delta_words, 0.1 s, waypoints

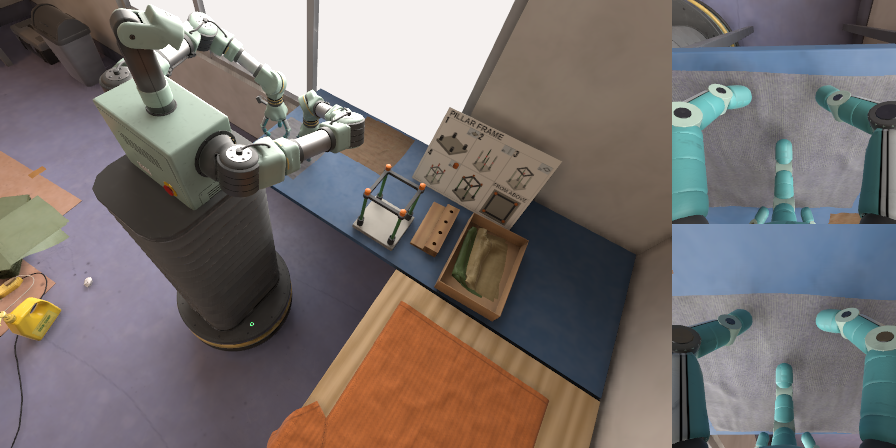R -29 1052 1007, 1 100 0, -92 1 -40, 64, tips 0 -40 147, 35 20 146, -34 20 147. L -174 1051 1113, -1 100 0, 12 0 99, 64, tips 0 40 147, 35 -20 146, -34 -20 147. Base. Camera 1875, 6 85 53, 100 -7 0

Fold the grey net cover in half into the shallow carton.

R right 1 down 4 near 2 tipleft 1 open 1t500500500i500500500m500500500 L right 2 down 5 near 2 tipaway 0 open 1t500500500i500500500m500500500 B500500500
